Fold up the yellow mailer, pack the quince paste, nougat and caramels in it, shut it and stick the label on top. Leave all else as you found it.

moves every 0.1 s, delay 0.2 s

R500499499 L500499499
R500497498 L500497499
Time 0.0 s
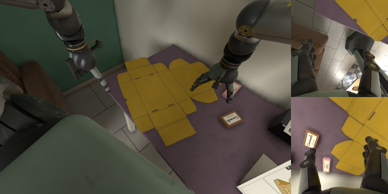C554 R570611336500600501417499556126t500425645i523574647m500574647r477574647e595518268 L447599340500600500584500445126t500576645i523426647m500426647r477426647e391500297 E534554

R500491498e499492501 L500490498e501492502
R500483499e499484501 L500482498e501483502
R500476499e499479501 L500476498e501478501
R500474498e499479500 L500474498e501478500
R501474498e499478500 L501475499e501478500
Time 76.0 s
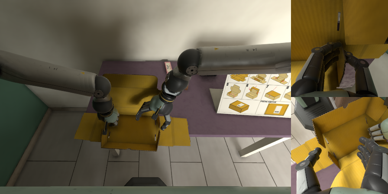C552 R508634319462591484416473547099t500440645i523558646m500557647r477558647e606549307 L452661332487597519401486504000t500510644i523496644m500495645r477493646e401549312 E500552

R516501497492512511500
R517501497492513511500e532511469
R516500497492513511500
R516500497492513511500
R516501497492513512500
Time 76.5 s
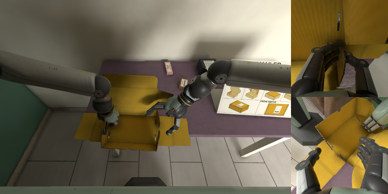C552 R517634317440578484437466570100t500440645i523558646m500557647r477558647e625557291 L452661332487597519401486504000t500510644i523496644m500495645r477493646e401549312 E500552

R516501497492513512500
R516501497492513511500
R516501497492513511500
R515501497492513512500
R515502497492513512500
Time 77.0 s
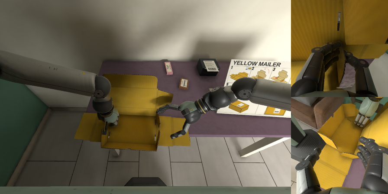C552 R526634316421561491464467587100t500440645i523558646m500557647r477558647e636562273 L452661332487597519401486504000t500510644i523496644m500495645r477493646e401549312 E500552

R515504497492513511500
R515506498492513511500
R513512500492512511500
R510520502492512511500
R502533507495509508500
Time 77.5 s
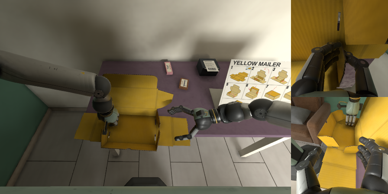C552 R535636315409542504493476597100t500440645i523558646m500557647r477558647e641565259 L452661332487597519401486504000t500510644i523496644m500495645r477493646e401549312 E500552

R495544510498505504500
R492540510e487522523
R493529508e489515519
R496514504
R498505500
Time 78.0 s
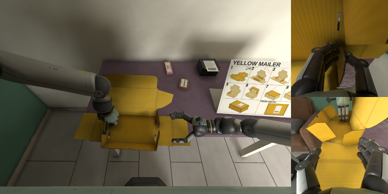C552 R535655319406533511506482598100t500440645i523558646m500557647r477558647e636576267 L452661332487597519401486504000t500510644i523496644m500495645r477493646e401549312 E500552

hold
hold
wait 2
R498499500
R498500501
R498500501
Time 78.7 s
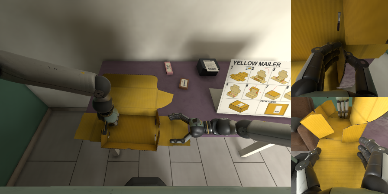C552 R534657320406533512506482598100t500440645i523558646m500557647r477558647e636576267 L452661332487597519401486504000t500510644i523496644m500495645r477493646e401549312 E500552

hold
hold
Rt500498499i500502500m500503499r500503499
Rt500486496i500514497m500515497r500515497
Rt500471490i500530491m500528492r500528492
Rt500464484i500535487m500538485r500538485
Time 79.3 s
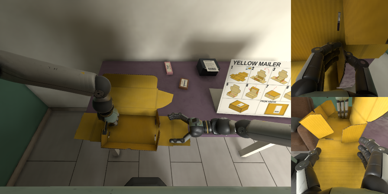C552 R534657320406533512506482598106t500438645i523561646m500561646r477561646e635576268 L452661332487597519401486504000t500510644i523496644m500495645r477493646e401549312 E500552

Rt500467482i500531485m500529486r500529486
Rt500479486i500519488m500519488r500519488
Rm500509493r500509493
hold
hold
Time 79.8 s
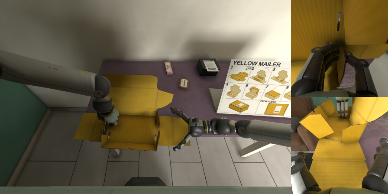C552 R534657320406533512506482598126t500401628i523600630m500599631r477599631e635576268 L452661332487597519401486504000t500510644i523496644m500495645r477493646e401549312 E500552

R491501501
R482504502t500499499
R474506503
R470506504501500500500
R470505504
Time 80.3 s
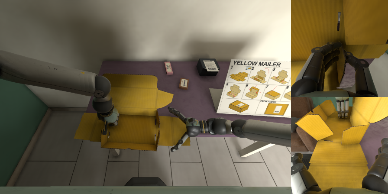C552 R528659321406533511506482598126t500398625i523601630m500601630r477601630e633580271 L452661332487597519401486504000t500510644i523496644m500495645r477493646e401549312 E500552

R474504503
R479502502
R483500501
R485500501e493502509
R486499500
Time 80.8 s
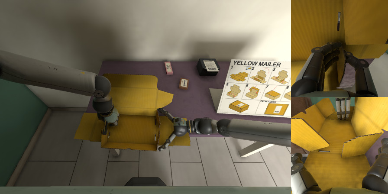C552 R515661323406533512506481598126t500398625i523601630m500601630r477601630e627585277 L452661332487597519401486504000t500510644i523496644m500495645r477493646e401549312 E500552

R491499500
R496500499
Ri500502499
hold
Ri500501499
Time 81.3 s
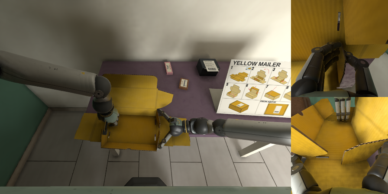C552 R511661323406533512506481598126t500397625i523602629m500601630r477601630e626586279 L452661332487597519401486504000t500510644i523496644m500495645r477493646e401549312 E500552

R498498500498499499500
R498497500496499499500
R497496500494500500500i500499501
R497496500493500500500
R496495500492499500500
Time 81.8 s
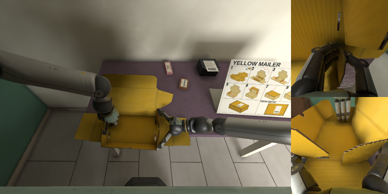C552 R511660323406534510506487599126t500397624i523603628m500601630r477601630e626586279 L452661332487597519401486504000t500510644i523496644m500495645r477493646e401549312 E500552

R496495501492500500500
R497496502494500500500
R497497501495500500500
R498498501
Rt500501501
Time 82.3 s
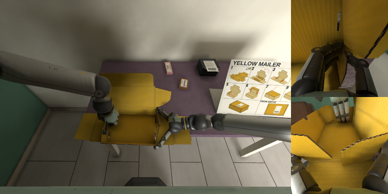C552 R510658323406534506505499600126t500397624i523603628m500601630r477601629e625585281 L452661332487597519401486504000t500510644i523496644m500495645r477493646e401549312 E500552

Rr500502498
Ri500496503m500496503r500496503
Ri500492505m500492505r500492505
Ri500488507m500489507r500489507
Ri500502498m500488507r500487508
Rm500489507r500488508
Rt500504504i500498502m500502499r500501499
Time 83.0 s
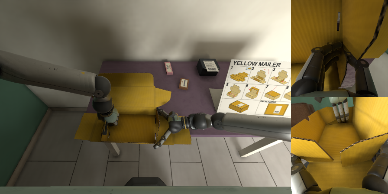C552 R510658324406534506506499600126t500397624i523595633m500593635r477594634e625585281 L452661332487597519401486504000t500510644i523496644m500495645r477493645e401549312 E500552

Rt500505504m500503498r500505497
Rt500507506i500492505m500501499r500504497
Ri500495503m500498501r500500499
Rt500505504r500497501
Rm500498501
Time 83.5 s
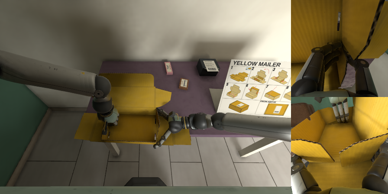C552 R510658324406534506506499600126t500399626i523596633m500593635r477593634e625585281 L452661332487597519401486504000t500510644i523496644m500495645r477493645e401549312 E500552

hold
hold
hold
R497499499497500500500
R496498500495500500500t500503502m500498501r500499501
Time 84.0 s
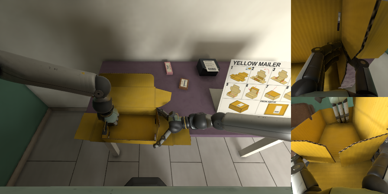C552 R510658324406534505505500600126t500400627i523595633m500591636r477591635e625585281 L451661332487597519401486504000t500510644i523497644m500495645r477493645e401549312 E500552

R496497500495500500500
R496497500495500500500
Rt500501501m500498501r500497502
R497499500498500500500
hold
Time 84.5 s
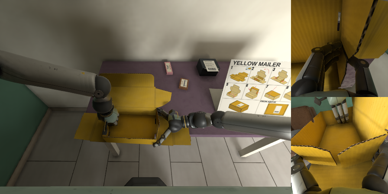C552 R510657324406534503506507600126t500401628i523594634m500590636r477592635e625585281 L451661332487597519401486504000t500510644i523497644m500495645r477493645e401549312 E500552

R497500499i500499500r500496502
L499500500500500500500
hold
Ri500497501m500498501
Ri500497502m500498502 Lr500509496
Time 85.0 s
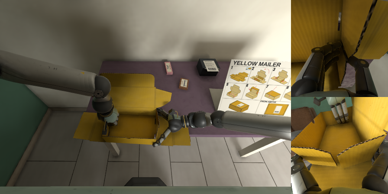C552 R509657323406534503506508600126t500401627i523593634m500590636r477590636e625585281 L452661332487597519401486504000t500510644i523496645m500495645r477494646e401549311 E500552

Rt500502502m500497502r500497502
L500499499
Rt500503503i500498502r500496503
Rt500504503i500497502m500497502
Rt500505503m500497502r500496502
Rt500505504i500496503m500496503r500495503 Lt500485493i500506498m500506498r500506498
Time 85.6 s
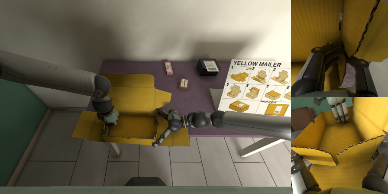C552 R509657323406534503506508599126t500401628i523590636m500588637r477589637e625585281 L452661332487597519401486504000t500510644i523496645m500495645r477494646e401548311 E500552

Rt500505504i500496502r500494503 Lt500495498i500502499m500502499r500502499
Rt500506504i500496502m500495502 Lt500501500i500500499m500499500r500499500
Rt500507505i500495503m500495503r500494504 Li500499500
Rt500508505i500496502 Lm500499500r500499500
Rt500508506m500495503r500493504 L499500499t500500499i500499500m500499500r500499500
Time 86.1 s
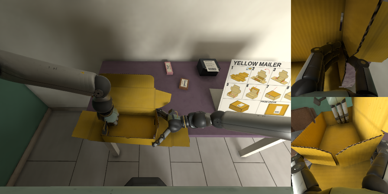C552 R509657323406534503506508599126t500402629i523588637m500586638r477587638e625585281 L452661332487597519401486504001t500513645i523494645m500494646r477493646e401548311 E500552

Ri500496502r500492504 Lt500502499i500497500m500497500r500497500
Rt500509506i500496502m500494503r500491504 Lt500507499i500490500m500492500r500492500
Rt500510507i500496503m500494503 Lt500512500i500487502m500488501r500488501
Li500488502m500489501r500489501
Rt500512508i500495503m500494503r500491504 Lt500505501m500492501
Li500495501
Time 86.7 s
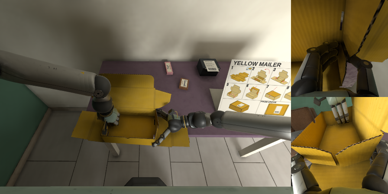C552 R509657323406534503506508599126t500402629i523587638m500585639r477586638e625585281 L451661332487597519401486504021t500521644i523484646m500483646r477483647e401549311 E500552

Rt500513509i500493504m500493504r500490505 L500500498i500495501
L500504494
Rt500515509i500493503m500492503r500489505 L500508490499500500500i500495501
Rt500516510i500492504m500491504r500488506 L499507487i500493502
L498505485i500491503
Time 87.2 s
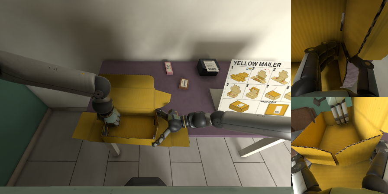C552 R509657323406534503506508600126t500402629i523585639m500584640r477585639e625585281 L452661330487597519401486504026t500523645i523484644m500479647r477479647e401549311 E500552

Rt500518511i500492504r500487506 L498504485i500489504
L498504486t500498500i500493504m500501500r500503500
Rt500519511i500491504m500491504r500485506 L498504491t500495500i500498503m500505500r500506500
Lt500495500i500499503
Lt500495500i500500503m500505500r500506500
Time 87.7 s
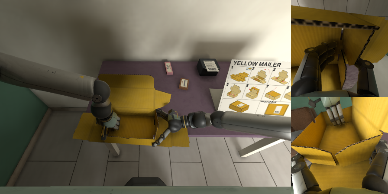C552 R509657323406534503506508600126t500403630i523584639m500583640r477585639e625585281 L452662325488598518401487504023t500521645i523485644m500481647r477481647e400550311 E500552

Lt500500499m500505500r500506500
Lt500500499i500500502m500505500r500506499
Li500500502m500505500r500506499
Li500500502m500505500r500506500
Li500500502m500505500
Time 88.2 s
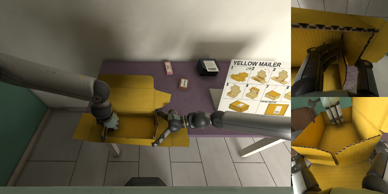C552 R509657323406534503506508600126t500402629i523583640m500583640r477584639e625585281 L452662325488598518401487504015t500521645i523489644m500488647r477490646e400550311 E500552

Li500500502m500505500r500505500
Li500500502m500505500r500503500
hold
Li500500502
Li500500502
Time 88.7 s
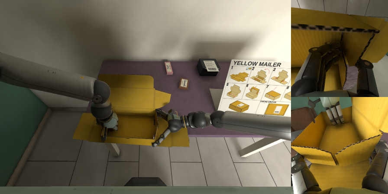C552 R509657323406534503506508600126t500402629i523583640m500583640r477584639e625585281 L452662325488598518401487504009t500521645i523492644m500495647r477496647e400550311 E500552

Li500500502
Ri500493504r500485507 Li500500502
Li500500502
L498503497i500500502
Li500500502
Lt500491497i500499501m500505498r500505498
Lt500481492i500503498m500510495r500510495
Lt500473487i500507496m500514493r500514493
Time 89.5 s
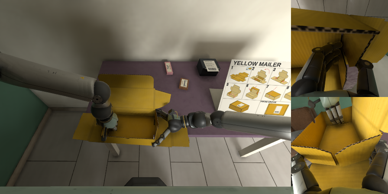C552 R509657323406534503506508600126t500402629i523584640m500583640r477585640e625585281 L452662325487598518401486504007t500521645i523498644m500496646r477496647e400550311 E500552

Lt500476489i500509496
Li500510496r500511495
Li500505499m500511495r500512494
L499503499497500500500
L499504500494500500500i500504498
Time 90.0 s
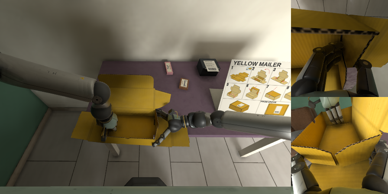C552 R509657323406534503506508600126t500402629i523584640m500583640r477584640e625585281 L452662325487598518401486504000t500515643i523501643m500500645r477500645e400550311 E500552

L499505500493499501500
L500506500494499501500
L500506499496499500500
L499506499
hold
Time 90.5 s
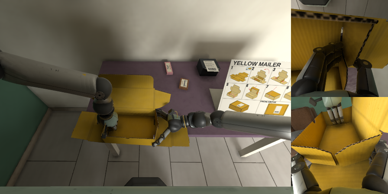C552 R509657324406534503506508600126t500402629i523584640m500583640r477584640e624585281 L452663325486599509401486505000t500515643i523501643m500501644r477501644e401550312 E500552

hold
Rt500509506i500496502m500496502r500492504
Rt500499500i500500501m500500501r500500501
Ri500501500m500501500r500501500
Rt500499499i500501499m500501499r500500499
Rr500500499
Rt500499499i500501499m500501499r500501499
Rt500497496i500506496m500506496r500506496
Rt500497496i500516490m500516490r500514491
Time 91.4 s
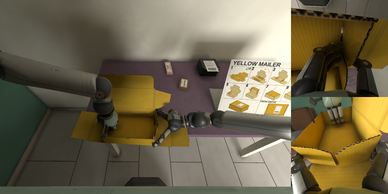C552 R509657324406534503506508600126t500400628i523586638m500585639r477587638e625585281 L452662325487599509401486505000t500515643i523501643m500501644r477501644e401550312 E500552

Ri500518489m500516491r500515490
Rt500499499i500511493r500511493
hold
Ri500498501m500501499r500502499
R501499499
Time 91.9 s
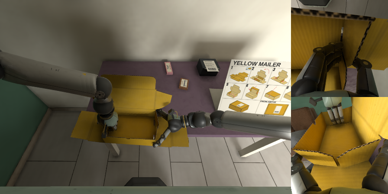C552 R509657324406534503506508600126t500399625i523604628m500602629r477602629e625585281 L452663325487599509401486505000t500515643i523501643m500501644r477501644e401550312 E500552

R504499498 L499506499499500500500
R507499497
R508499496
R505499497
hold
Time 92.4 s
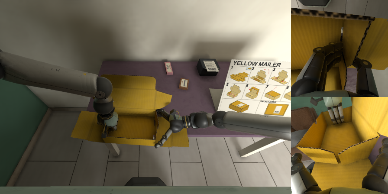C552 R512657323406534503506508599126t500398625i523601629m500602629r477603629e626584280 L452663325486599509401486506000t500515643i523501643m500501644r477501644e402550312 E500552

R500500500
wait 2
R507496498
R517491496
R525488495
R528486494
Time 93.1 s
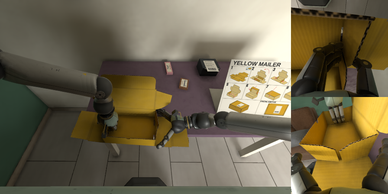C552 R515656322406534503506508599126t500398625i523601629m500602629r477603629e629582277 L452663325486599509401486506000t500515643i523501643m500501644r477501644e402550312 E500552

R525488495
R519491497
R509495498
R502498499
hold
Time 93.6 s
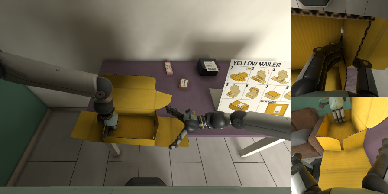C552 R528650320406534503506508599126t500398625i523601629m500602629r477603629e635576269 L452663325486599509401486506000t500515643i523501643m500501644r477501644e401550312 E500552

hold
Rt500501501i500500501m500499501r500498501
Rt500507507i500493506m500493506r500492506
Rt500516514i500482512m500483512r500482512
Rt500523518i500475516m500478514r500478514
Rt500522516i500478513m500478513r500479513
Rt500516510i500486507r500486508
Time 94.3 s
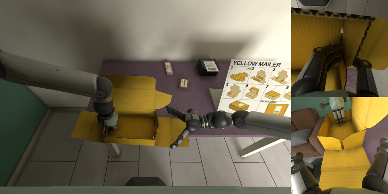C552 R528650319406534503506508600126t500405632i523592637m500592636r477592636e635576269 L452663325486599509401486506000t500515643i523501643m500501644r477501644e402550312 E500552

hold
hold
hold
R499495498502497498500t500504500i500496500m500496500r500496500
R499489497505493495500t500507500i500493500m500493500r500492500
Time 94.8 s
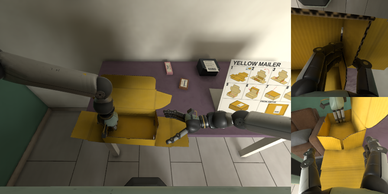C552 R528650319406534503506508600126t500424645i523573646m500574647r477575647e635576269 L452663325486599509401486506000t500515643i523501643m500501644r477501644e402550312 E500552

R499485497506490492500t500510500i500490500m500490500r500490500
R498482495507488490500t500511500i500490500m500490500r500490500
R498481495508487490500t500510500i500489500m500489500r500490500e498480513
R498481495508486490500t500508500i500489500m500489500r500489500
R498482496508486490500t500506500i500489500m500489500r500489500
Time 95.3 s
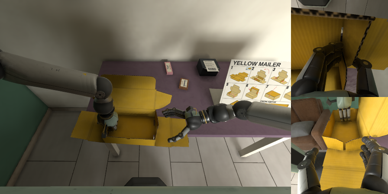C552 R528643317411546492490498599110t500435645i523562647m500562647r477562647e635568273 L452662325486599509401486506000t500515643i523501643m500501644r477501644e402550312 E500552

R498484496508487490500t500506500i500489500m500489500r500489500
R497487497508487490500t500506499i500488500m500489500r500489500
R496489498508486489500t500507499i500488500m500489500r500489500
R496491499508487489500t500508499i500488500m500489500r500489500
R496492499508487490500t500509500i500488500m500488500r500489500
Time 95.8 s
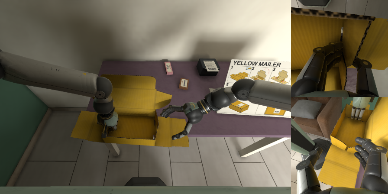C552 R527635315425563480464487592084t500444645i523545647m500546647r477547647e632559281 L452662325486599509401486506000t500515643i523501643m500501644r477501644e401550312 E500552

R496495499508487490500t500510500i500488500m500488500r500488500
R495497501508487490500t500511500i500489500m500488500r500488500
R494498501508487490500t500510500i500495500m500495500r500495500
R494499501508487490500t500510500i500496500m500495500r500495500
R495500501508487490500t500511500r500497500
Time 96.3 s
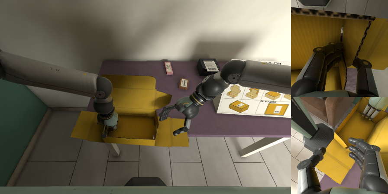C552 R526632315443578475442483580059t500455645i523530647m500531647r477532647e625554290 L452662325486599509401486506000t500515643i523501643m500501644r477501644e402550312 E500552

R495500501508487490500t500512500
R494499501508487490500t500506499i500496499m500495499r500495499e474482521
R494499501508487490500t500501500i500499500m500499500r500499500
R495500501508487489500t500502500
R494500501508488490500t500504500i500499500m500499500r500499500
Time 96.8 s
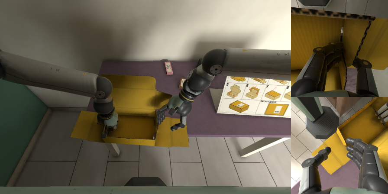C552 R523632316467592477420486558038t500469645i523525646m500525647r477525647e610543304 L452662325486599509401486506000t500515643i523501643m500501644r477501644e402550312 E500552

R494500501509487490500t500513497i500495499m500495499r500494499
R495500501508487490500t500502500i500501500m500501500r500501500
R495500501508487490500r500502500
R495501500508487490500
R494501500508487490500e462479510
